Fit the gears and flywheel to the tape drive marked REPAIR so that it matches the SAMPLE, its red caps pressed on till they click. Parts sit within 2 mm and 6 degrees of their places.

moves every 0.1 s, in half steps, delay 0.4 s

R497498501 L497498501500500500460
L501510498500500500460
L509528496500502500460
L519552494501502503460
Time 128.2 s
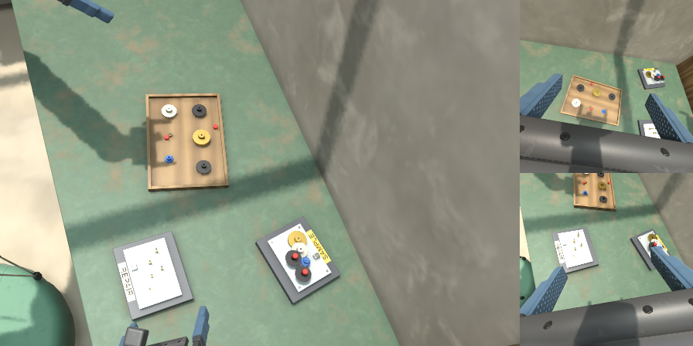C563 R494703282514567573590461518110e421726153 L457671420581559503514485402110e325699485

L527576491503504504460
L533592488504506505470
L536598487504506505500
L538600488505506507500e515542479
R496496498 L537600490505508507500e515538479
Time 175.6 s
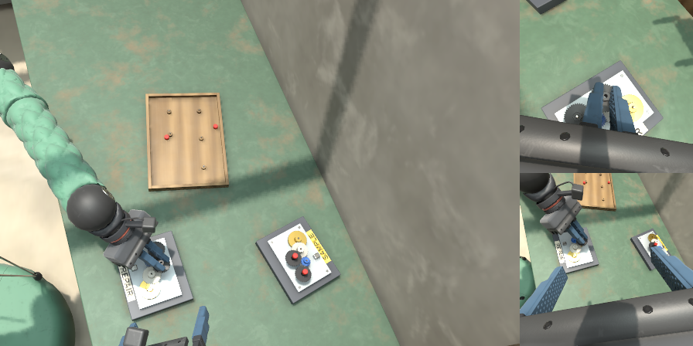C563 R494703282514567573590461518110e421726153 L487760320562574473460500409010e374752428

L497512501
L497506501
hold
hold
hold
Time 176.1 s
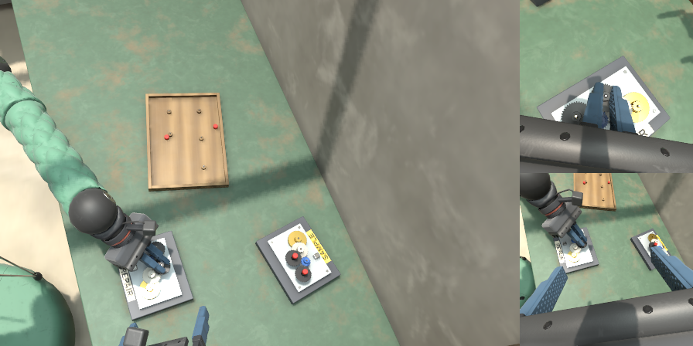C563 R494703282514567573590461518110e421726153 L487765320562574473459500409010e372753427

L497498501500500500510
hold
hold
hold
L498490499
L498476499
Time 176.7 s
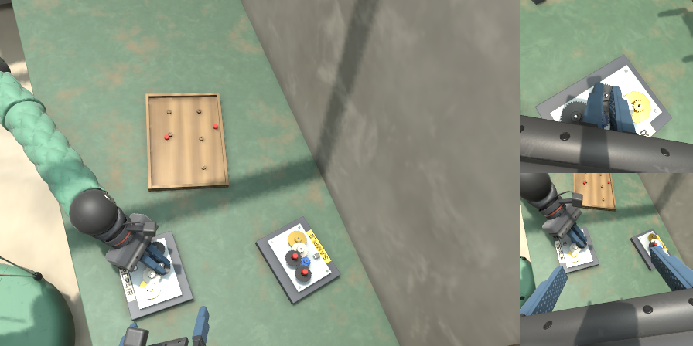C563 R494703282514567573590461518110e421726153 L487766320562574473459500409013e372753427

L499460511500500500509
L502444528500498500500
L507440553501494498500
L513448581499490497500e499468547
L517466599499488497500
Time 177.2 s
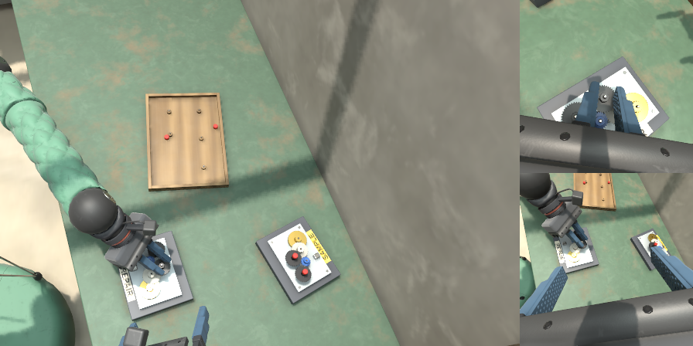C563 R494703282514567573590461518110e421726153 L487763320562574473459500409020e372753427

L520474611500486496500
L518482610500484496500
L519488608500484496500
L519492608500482496500
L518494610500480496500
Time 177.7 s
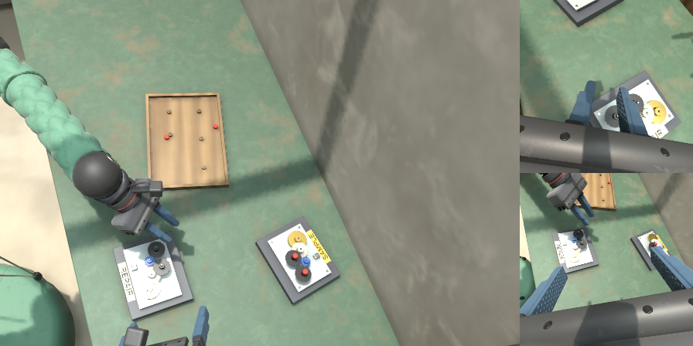C563 R494703282514567573590461518110e421726153 L491752338565573477466500406029e372747437

L517496612498480495500
L519498613498480495500e470482532
L519502613500480496500
L519502613500482496500
L519508608500482496500
